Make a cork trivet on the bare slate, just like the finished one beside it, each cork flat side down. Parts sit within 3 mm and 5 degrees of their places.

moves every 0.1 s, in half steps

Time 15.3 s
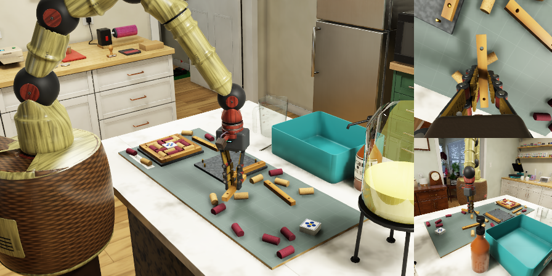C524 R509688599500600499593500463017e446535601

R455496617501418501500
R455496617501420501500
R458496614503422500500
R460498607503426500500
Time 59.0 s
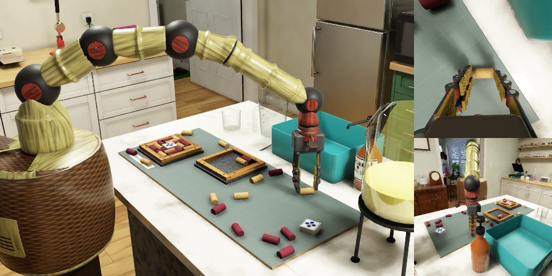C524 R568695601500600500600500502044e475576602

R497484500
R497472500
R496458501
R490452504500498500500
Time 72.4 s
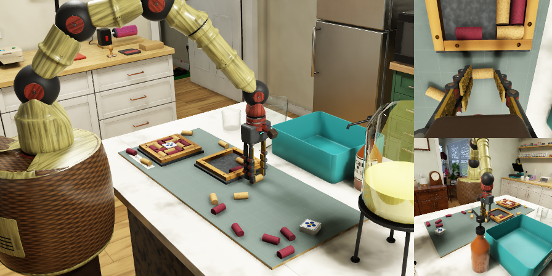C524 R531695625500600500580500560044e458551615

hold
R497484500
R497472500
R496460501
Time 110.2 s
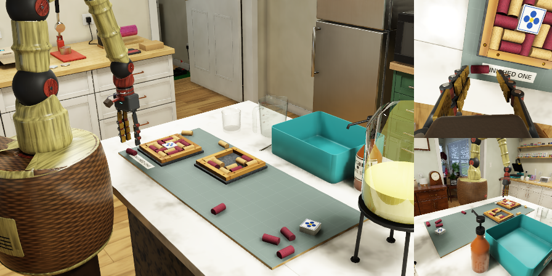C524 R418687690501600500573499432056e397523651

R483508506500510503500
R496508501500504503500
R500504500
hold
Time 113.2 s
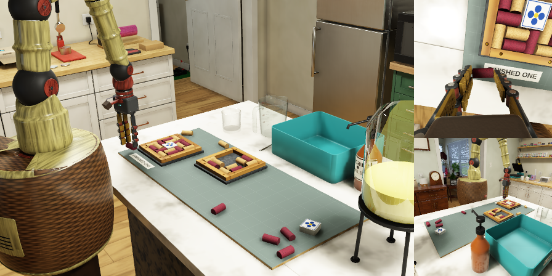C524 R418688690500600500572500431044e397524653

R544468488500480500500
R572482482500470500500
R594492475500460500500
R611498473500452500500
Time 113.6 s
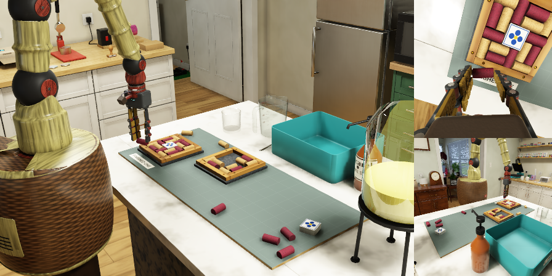C524 R432684687499600500586501448044e404522648

R618498468499448499500
R620498468499446496500
R619498467499446496500
R620498468500446497500
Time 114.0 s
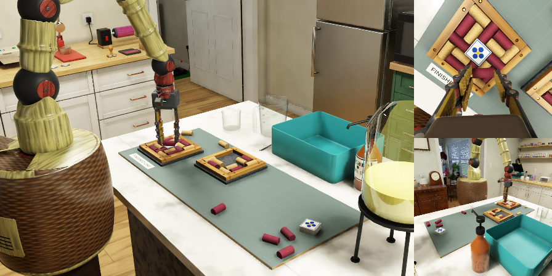C524 R458684681499600500599501486044e417526644

R620498468500444497500
R620498468500444497500
R620498468500446497500
R616498470499448496500
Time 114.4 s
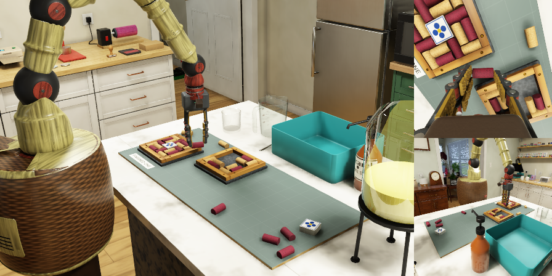C524 R485684674499600501596501527044e431532640

R606498474499452496500
R586500479500460497500
R564502485500470497500
R537504492500480497500
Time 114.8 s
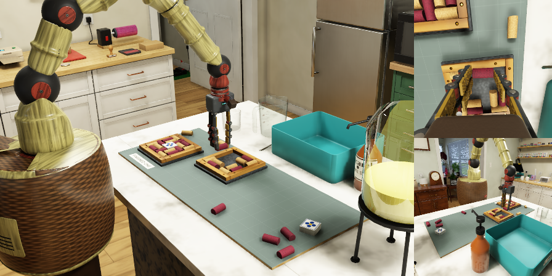C524 R505685669499600500584500555044e441538637

R516506496
R503506497499498499500
R499504499
R497502500
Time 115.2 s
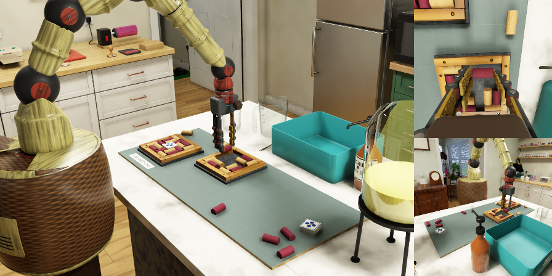C524 R507687669500600500581500558044e443540638

hold
hold
hold
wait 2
R493496501
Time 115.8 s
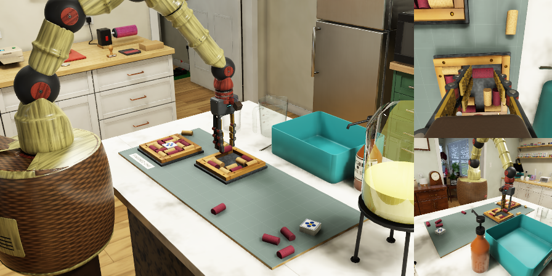C524 R507687669500600500581500558044e443540638

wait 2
R497496500
R497496500
hold
R496500499
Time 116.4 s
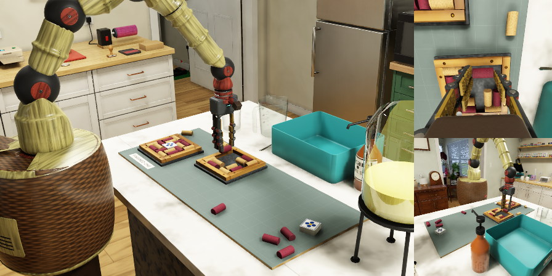C524 R507687669500600500581500558044e443540638

R497504497501498499500
R497506497
R499506499
R497508500
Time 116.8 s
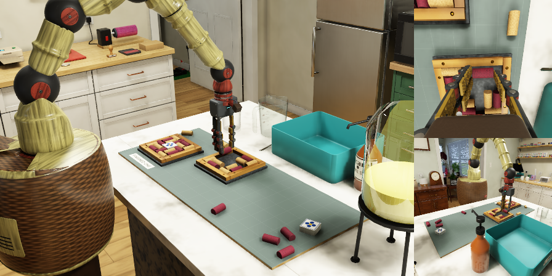C524 R507689669500600500581500559044e444541638

R497508500
R497506500
R497506500
R497506500
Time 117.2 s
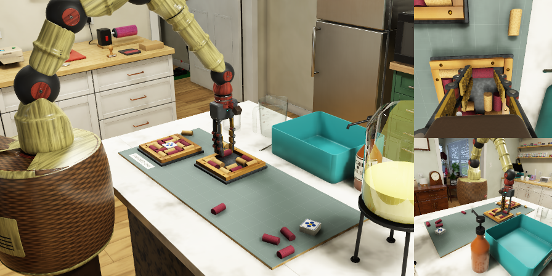C524 R507691669500600500581500559044e445543638

R497504500500500500512
hold
R497500497
hold
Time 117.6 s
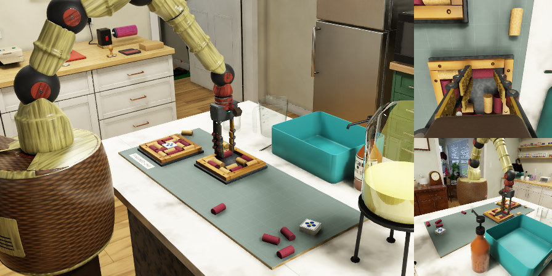C524 R507692669500600500581500559044e445544639

hold
R497496500
hold
hold
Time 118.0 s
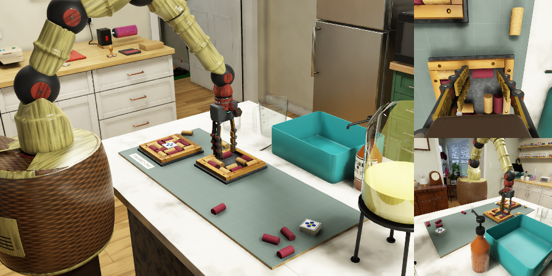C524 R507693669500600500581500559056e445544639

hold
R497490500
R496482501
R493476507500504500500
R486472517500508500500
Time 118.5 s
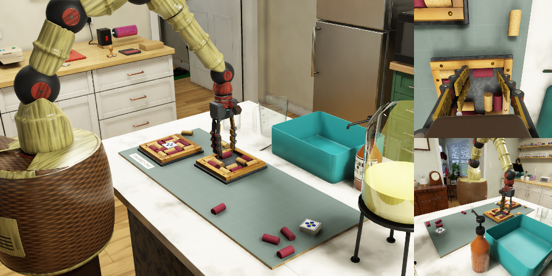C524 R506690669500600500582500558056e444542639

R474474539500516500500
R461480561500526500500
R447490580500536500500
R438494597500542500500
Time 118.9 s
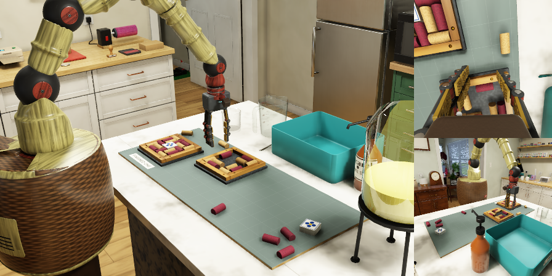C524 R499686682500600500591500541056e439540645

R434496604500544500500
R433496606501546501500
R433498606501546501500
R434498604503546500500
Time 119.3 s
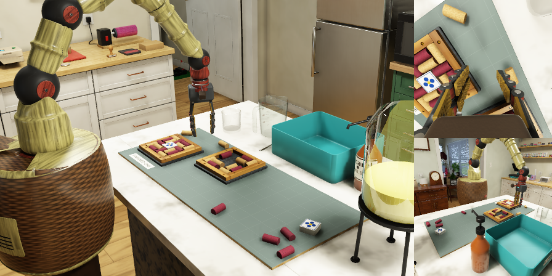C524 R487686703500600499599500512056e431541657

R436496603503544500500
R440496596501540501500
R450500577501534501500
R464502558503526500500
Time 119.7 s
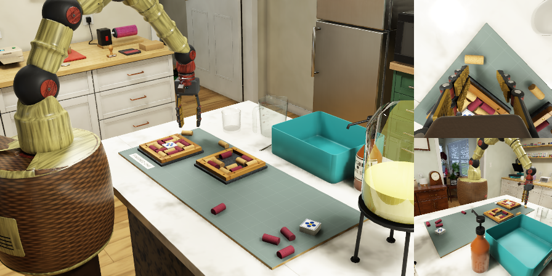C524 R472687726500600499597500478056e424544668

R479506532503516500500
R491506514
R499506501501502501500
R500504497
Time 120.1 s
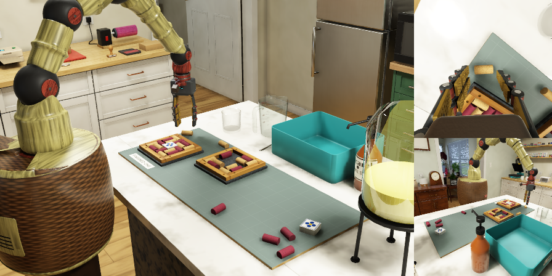C524 R469689731500600500596500470056e423546671

hold
R500498497
hold
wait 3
R501496496
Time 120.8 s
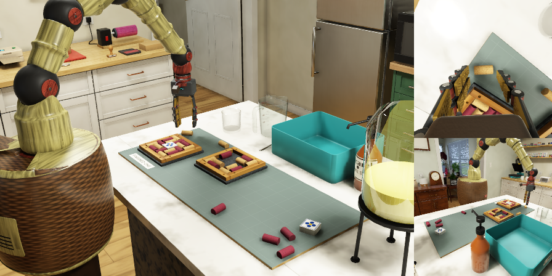C524 R470689731500600500595500470056e423547671

R503498494
hold
hold
hold
R499508499
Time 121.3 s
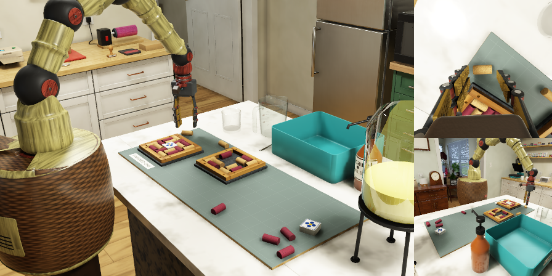C524 R470689731500600500595500470056e423547671

R497518500500498500500
R499522499
R500518500500500500484
R500512497
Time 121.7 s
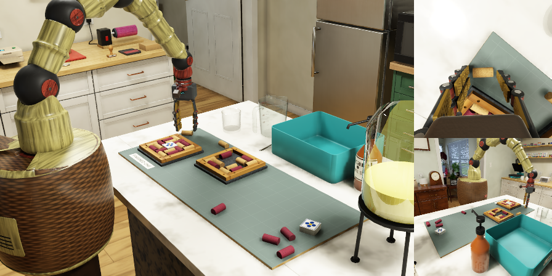C524 R470694731500600500596500471056e425550673

hold
hold
hold
R499498499
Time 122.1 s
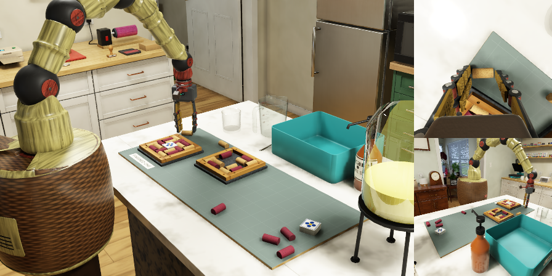C524 R470695731500600500596500471050e425550673

hold
hold
hold
R499488499
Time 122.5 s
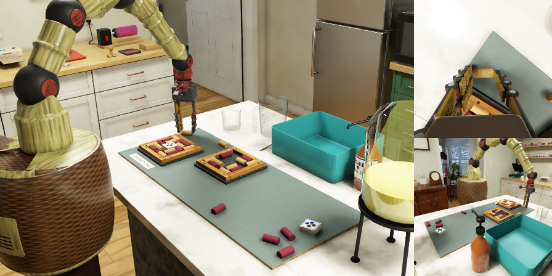C524 R470695731500600500596500471044e425551673

R500474497
R501458496
R503452492500498500500
R510456476500492500500
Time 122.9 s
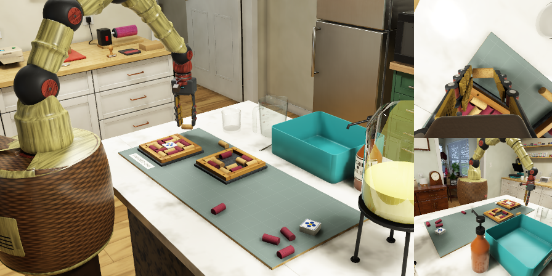C524 R470687730500600500596500472044e423546671

R522468459499484501500
R537482438499476501500
R550494417500470500500
R557498401500464500500
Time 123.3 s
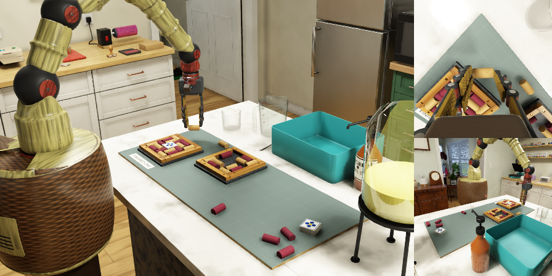C524 R479684716500600500600500492044e427541663

R562496394500460500500
R563496393499458499500
R563496393499458499500
R562498392499458499500
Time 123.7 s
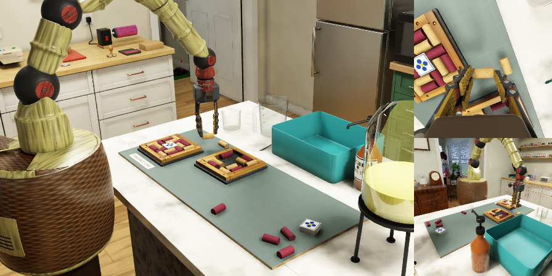C524 R493684692499600501597501523044e434539651

R562498394499458499500
R559498397499460499500
R554498404499462499500
R543498421499468499500
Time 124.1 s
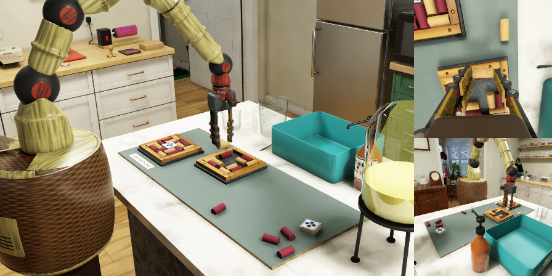C524 R506684671499600501586500551044e441539639

R532502441499478499500
R517506466497486497500
R506506486499492499500
R499506496
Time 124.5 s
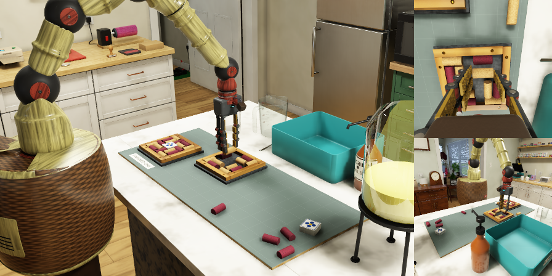C524 R510686664500600500581500559044e444540635

R499504499
hold
hold
hold
hold
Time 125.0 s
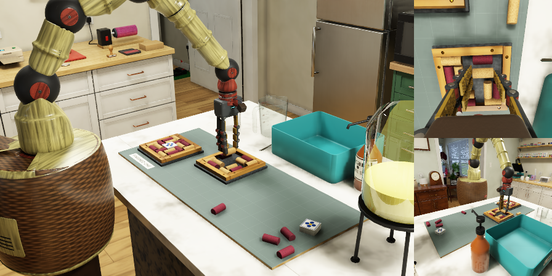C524 R510687664500600500581500558044e445541635

hold
hold
R494496500
R493496501
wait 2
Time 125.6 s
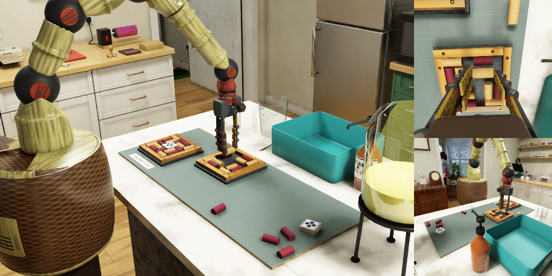C524 R510687664500600500581500558044e444540635

hold
R499500499
R499504499
R499506499
R499508499499502499500
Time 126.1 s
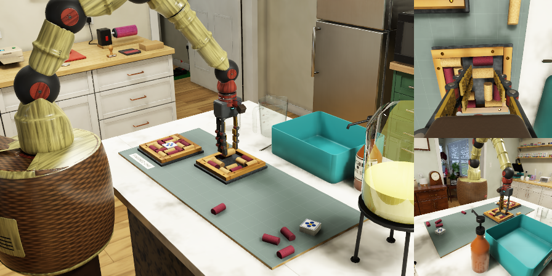C524 R510688664500600500581500558044e445541635

R497508500
R496508499
R496506499
R496506499
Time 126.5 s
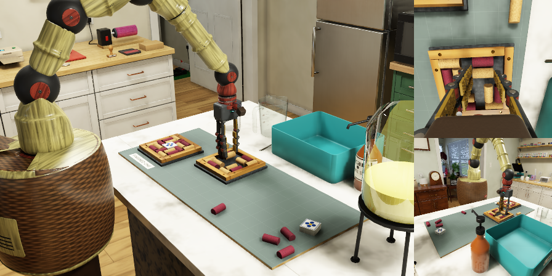C524 R510691664500600499582500558044e446543636

R496506499
R497506500500500500512
R497504500
hold
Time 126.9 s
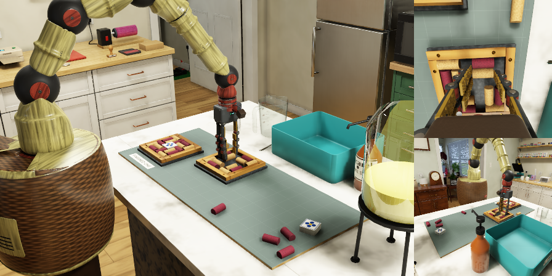C524 R510692664500600499582500558044e447544636

hold
hold
R499498501
hold
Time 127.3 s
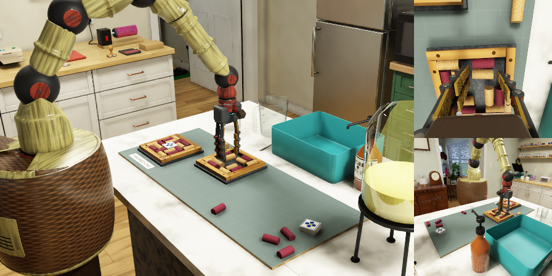C524 R510693664500600499582501558056e447545636

hold
hold
R497496497
hold
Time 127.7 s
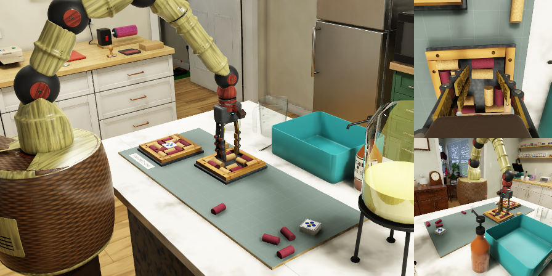C524 R510693664500600499582500558056e447544636

R497496497
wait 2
R499490499
R497484497
R496476490
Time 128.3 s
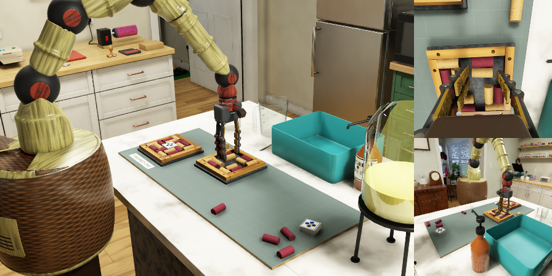C524 R510691664500600500582500558056e446543636

R493472479500498500500
R490474456500496500500
R488480431500496500500
R482488405500496500500
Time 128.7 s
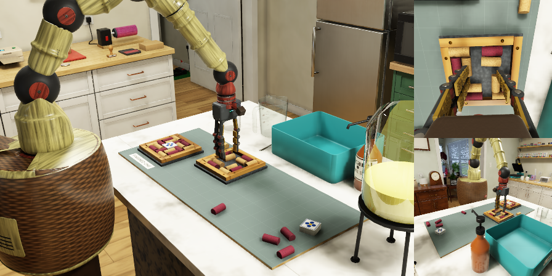C524 R508687654500600500580500559056e444538630

R481494390500494500500
R480498382500494500500
R481496381500494500500
R480496380499494501500
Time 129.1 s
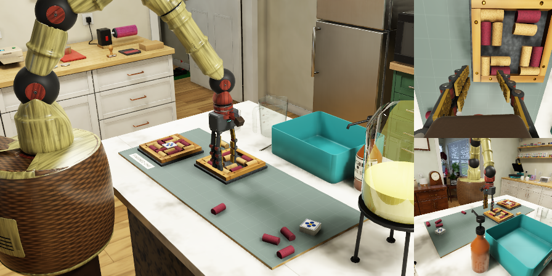C524 R505687629500600501578499563056e442534616

R478496378497494500500
R480496377497494500500
R481496378499494501500
R480498382499494501500
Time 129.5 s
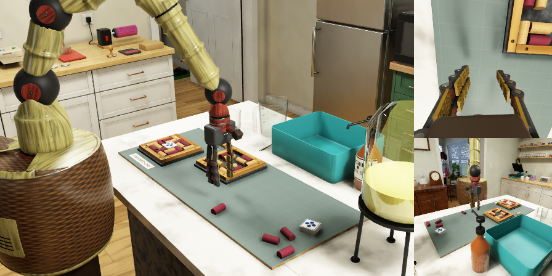C524 R501686603500600501575500566056e441532602

R482498391497494500500
R485500411497494500500
R486502435
R490506462
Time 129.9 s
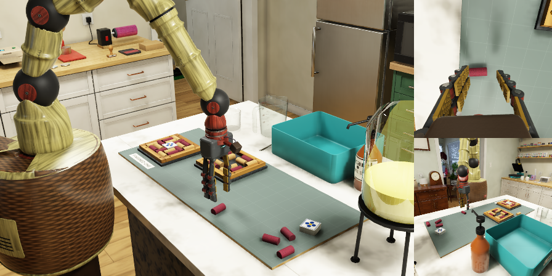C524 R498687583500600501572500569056e440532591

R494508480
R497506491
R499504499
hold
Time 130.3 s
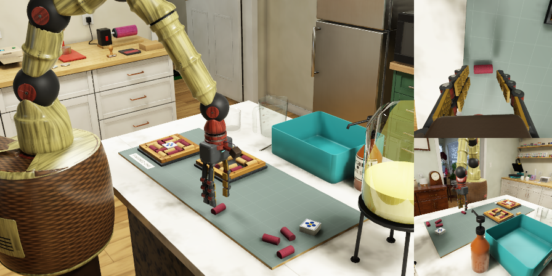C524 R497689581499600500572500569056e441533590

hold
hold
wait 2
R499496501
hold
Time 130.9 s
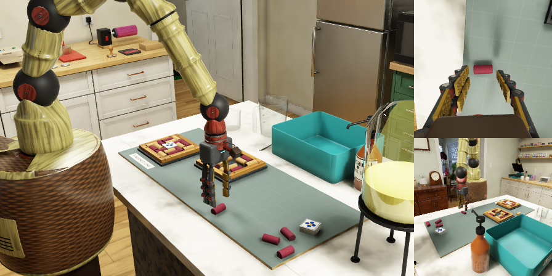C524 R497689581499600500572500569056e441533590

hold
hold
R496510499501498499500
R496520499
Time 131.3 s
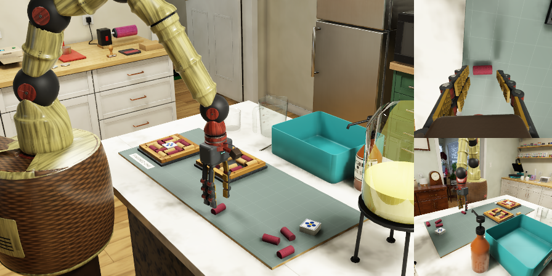C524 R497691581500600500572500570056e441534590

R496524499
R497520500500500500484
R494512500
hold
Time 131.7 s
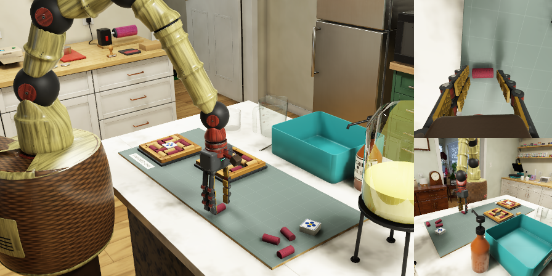C524 R497695581500600501572500570056e444537589

R496498499
hold
hold
hold
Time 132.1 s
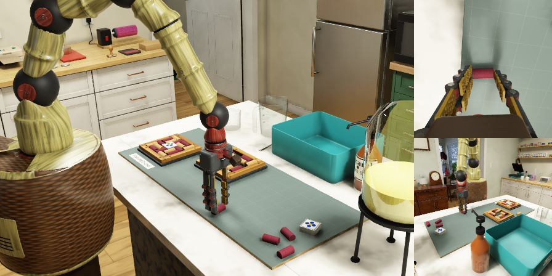C524 R497695581500600501572500570044e444537589

hold
hold
R497486500
R497472500
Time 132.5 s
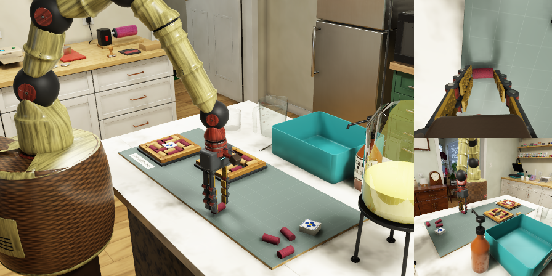C524 R497694581500600500572500570044e443536589

R497458503
R499452507
R500458523500502500500
R501468541
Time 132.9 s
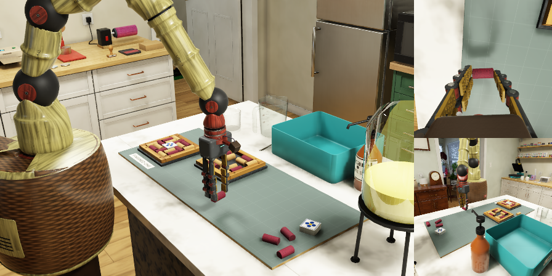C524 R497685584500600500572500569044e439531592

R504482569500504500500
R505492593500506500500
R506496609500508500500
R508496619501508499500
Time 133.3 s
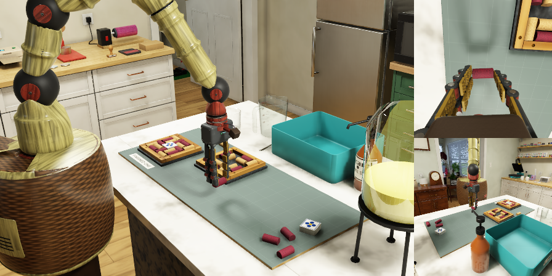C524 R499684605500600499575501566044e439530602

R508496622503508500500
R506498620503508500500
R506498615503508500500
R505498608503508500500
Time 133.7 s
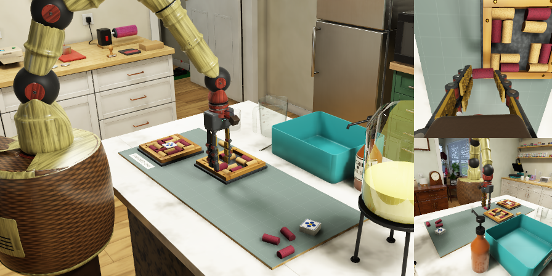C524 R501684631499600499579501561044e440531616

R505498588501506499500
R504502566501504499500
R500506540
R500508517503502500500
